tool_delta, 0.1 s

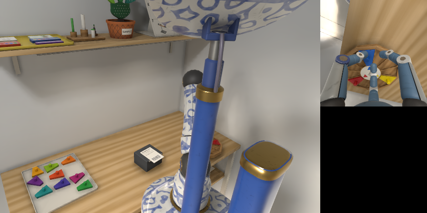R 257 778 1080, -1 100 -3, -56 2 83, 32, tips 0 -24 147, 21 12 146, -21 12 147. Base. Camera 856, 2 44 90, 100 -5 0

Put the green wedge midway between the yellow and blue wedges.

R561508489500500516501t500500500i500500500m500500500 B500500500
